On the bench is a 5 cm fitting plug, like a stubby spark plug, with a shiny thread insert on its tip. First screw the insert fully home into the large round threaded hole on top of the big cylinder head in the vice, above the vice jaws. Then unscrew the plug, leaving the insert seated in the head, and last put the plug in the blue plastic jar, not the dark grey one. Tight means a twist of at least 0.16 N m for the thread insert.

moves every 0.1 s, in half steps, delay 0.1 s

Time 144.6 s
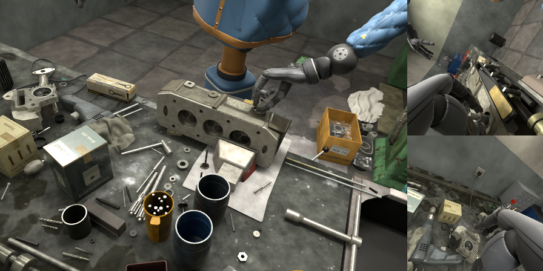C543 R437571447500600500413500450096t517487622i529606623m506607625r482607621e439508535 L547618410462589474584521450003t516467624i525439626m506457574r487460567e633523425

Lt505463481i497537477
Lt506464482i497536478m500500497r500500497
Lt507464482i497536478m500500497r500500497
L501496502497502499500m500500497
L501496502497506499500m500500497r500500497
L501496502500510500500
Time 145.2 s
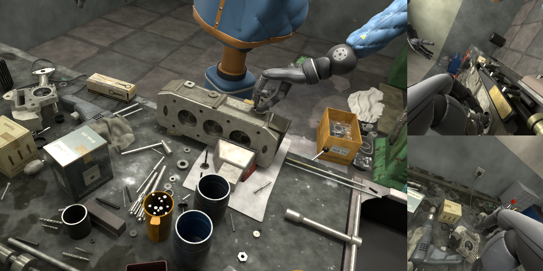C543 R437571447500600500413500450096t517487622i529606623m506607625r482607621e439508535 L547618410462589474584521450000t514465623i525441625m506456569r487459562e633523425

L500496500500518500500m500500497r500500497
L500496500498530501500
L502496499498540501500
L502496499500548500500t508465482m500499498r500499498
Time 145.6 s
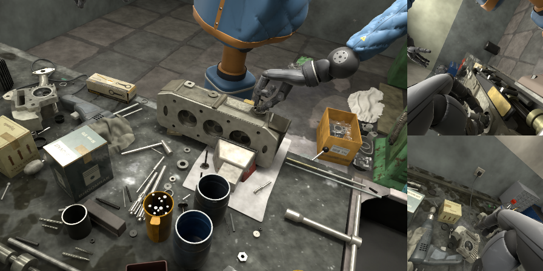C543 R438571447500600500413500450096t517487622i529606623m506607625r482607621e439508535 L547618410459589479576521439000t515465623i525441625m506456566r487459559e630522421

L500498500499558498500
L500498500499568498500
L498498501500576500500i497538477m500499499r500498499
L498498501500582500500
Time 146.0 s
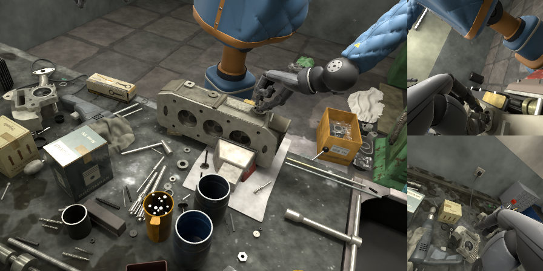C543 R437571447500600500413500450096t517487622i529606623m506607625r482607621e439508535 L546618409454589495550521416000t517465623i525440625m506456565r487459557e620522411

L498498501500586500500
L496498501499586498500
L496498501499586498500
L497498503500586500500
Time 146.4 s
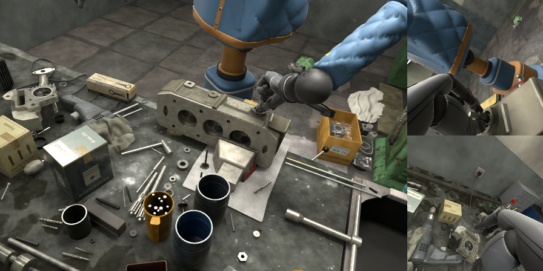C543 R437571447500600500413500450096t517487622i529606623m506607625r482607621e439507535 L546618410462589526483521404001t518464623i525440626m506455564r486457556e606528400

L497498503500586500500
L497498503499586498500e420522474
L495496504499586498500t504466483
L496496506500586500500
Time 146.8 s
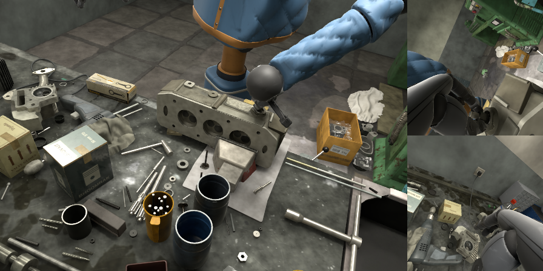C543 R437571447500600500413500450096t517487622i529606623m506607625r482607621e439507535 L546618410485589544428521434001t518464623i525440626m506455564r486457556e589534394

L497498505500586500500
L497498505499586498500
L498496507497586499500e443506494
L498496507498586501500
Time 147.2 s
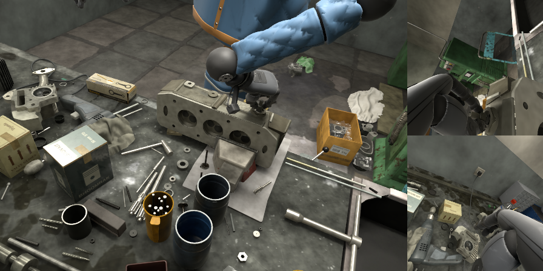C543 R437571447500600500413500450096t517487622i529606623m506607625r482607621e439507535 L546618411515589544403521491001t517464623i525440626m506455564r486457556e576538392

L498498507500584500500e455504498
L498496507500580500500e455494498
L500496506500562500500
L499496504498538501500
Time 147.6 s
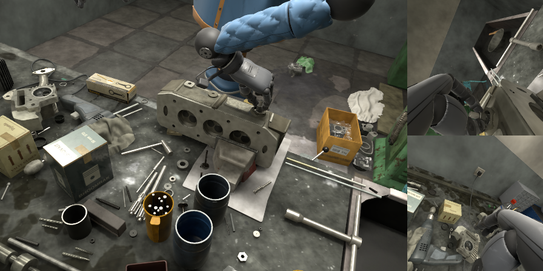C543 R437571447500600500413500450096t517487622i529606623m506607625r482607621e439507535 L546618411538589526417521551001t517464623i525440626m506455564r486457556e566538391

L499496504498518501500
hold
hold
L499496503500500500500t501482493i498521491
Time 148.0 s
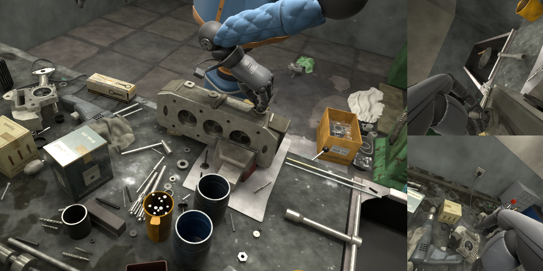C543 R438571447500600500413500450096t517487622i529606623m506607625r482607621e439507535 L546618411542589518427521565001t517464623i525440626m506455564r486457556e564538391

L501496502500498500500t501500500i500501500
L501496502500496500500t500501500i500499500
L501496502500492500500t500502500i500499500
L501498502500482500500t500502500i500499500
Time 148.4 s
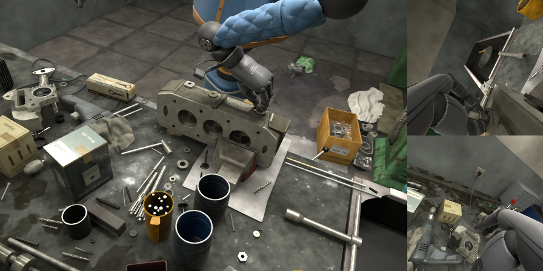C543 R437571447500600500413500450096t517487622i529606623m506607625r482607621e439507535 L546618411541589520425521563004t518466623i525437626m506455564r486457556e564538391

L502498499500468500500t500502500i500498500
L502498499500444500500t500505500i501497499m500501504r500502504
L504498499500420500500m500500506r500503506
L503496497500410500500i500500499m500500506r500502507
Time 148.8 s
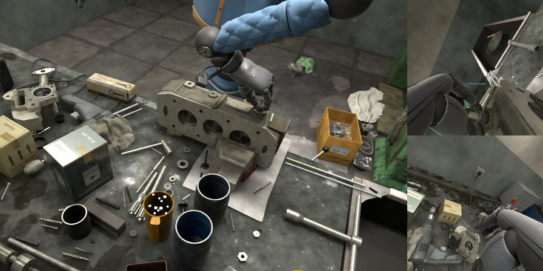C543 R437571447500600500413500450096t517487622i529606623m506607625r482607621e439507535 L546618411535589530411521541007t517468623i525435626m506455564r486457557e567538391

L504496499500408500500t500503501m500500506r500501506e545488502
L506498500500408500500t500501501m500501505r500500505
L506496500498408501500m500501504
L507496502500410500500
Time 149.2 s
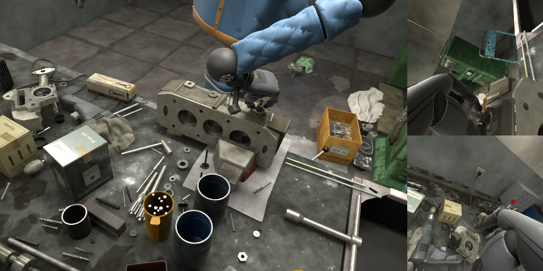C543 R437571447500600500413500450096t517487622i529606623m506607625r482607621e439507535 L546618410507589546406521473011t517472624i525435625m506456572r487460565e578536392

L507496502501410502500m500500501
L507498502501408502500
L508498504500408500500
L506496506500410500500
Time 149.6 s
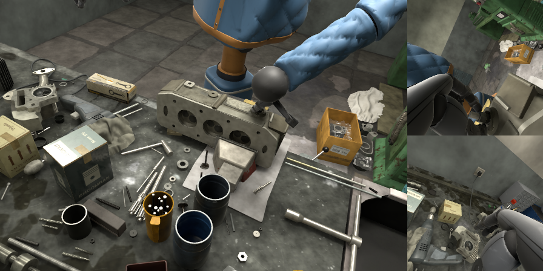C543 R438571447500600500413500450096t517487622i529606623m506607625r482607621e439507535 L546618410475589539447521418010t517472624i525435625m506456574r487459566e595532396

L504496507499410503500
L505496509499408503500e582470549
L506496511500408500500e575476555
L504496511501410502500e573480562
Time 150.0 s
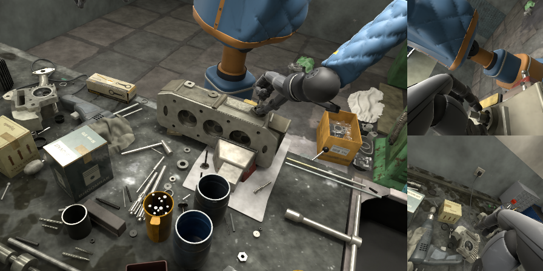C543 R437571447500600500413500450096t517487622i529606623m506607625r482607621e439507535 L546618409456589513514521403010t517472624i525435625m506456574r487459566e613526405

L504498511501410502500e568486566
L499498511499410503500e567498573
L499496511498414501500e565514581
L500496513500438500500
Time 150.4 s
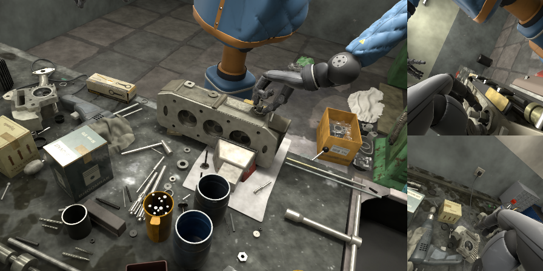C543 R437571447500600500413500450096t517487622i529606623m506607625r482607621e439507535 L547618409459589481574521436010t517472624i525435625m506456574r487459566e629522420

L497496511501464502500
L497496505499484503500
hold
hold
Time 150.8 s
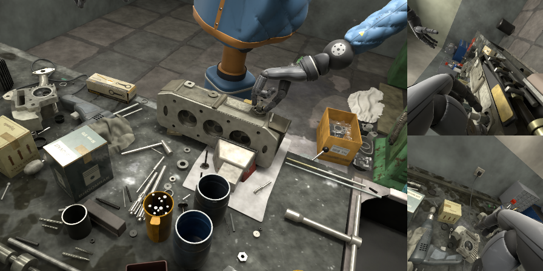C543 R437571447500600500413500450096t517487622i529606623m506607625r482607621e439508535 L547618410467589469591521464010t517472624i525435625m506456574r487459566e636526431

hold
Lt500496500i500504500
Lt500494500i500506500
Lt500494500
